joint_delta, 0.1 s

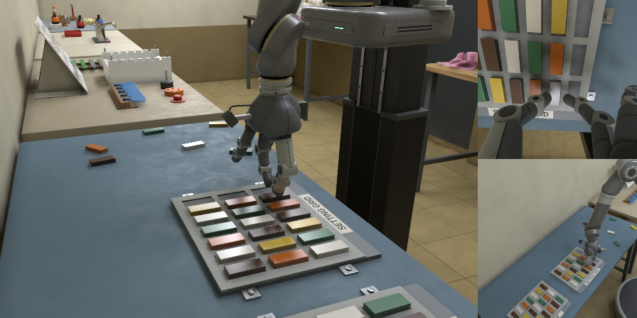R joints -32 47 2 114 -9 22 129, 451 268 48, -1 0 -100, -12 -99 0, 21, tips 0 -23 176, 30 121 160, 0 21 178, -30 125 157. Torso joints 916. Base. Camera 900 965 419, -44 -82 -37, -88 47 0

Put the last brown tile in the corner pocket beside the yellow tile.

R515471499512490516476501t500500501i500504496m500500500r500500500 B500500500
